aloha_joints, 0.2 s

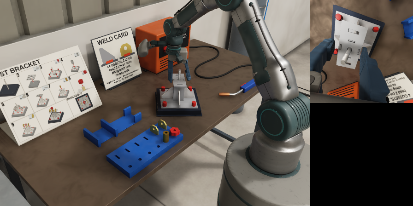R joints -2 36 93 0 51 30, 620 23 961, 0 0 -100, 47 88 0, 67. Torso joints 187. Base. Camera -409 708 1640, 72 -42 -55, -49 -87 1
[-0.039, 0.631, 1.623, 0.002, 0.885, 0.525, 0.74, 0.187, 0.000, 0.000, 0.000]

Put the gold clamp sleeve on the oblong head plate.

[-0.040, 0.592, 1.599, 0.002, 0.948, 0.526, 0.74, 0.187, 0.000, 0.000, 0.000]
